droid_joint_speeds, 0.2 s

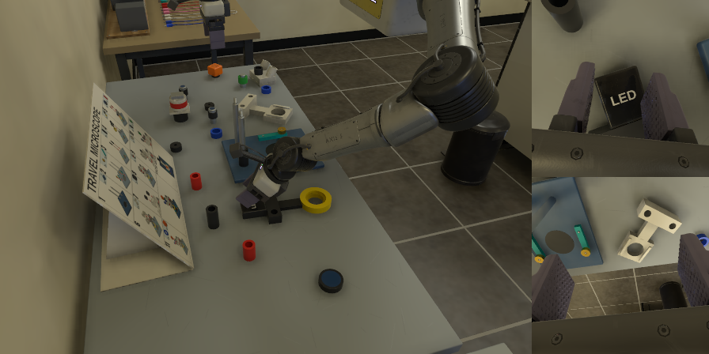R joints 80 29 -80 106 83 -97 76, 488 -83 296, 0 0 -100, 0 -100 0, 94. L joints 69 64 -112 102 35 -18 46, 500 331 71, 54 -33 -77, -52 -86 1, 44. Torso joints 390. Base. Camera 645 1016 694, -21 -74 -64, -96 27 -1

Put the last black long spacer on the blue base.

[0.00, 0.00, 0.00, 0.01, 0.00, 0.00, 0.01, 0.00, 1.07, -0.48, -1.59, -0.75, 0.92, 1.17, -0.57, 0.53, -0.001, 0.000, 0.000, 0.00]
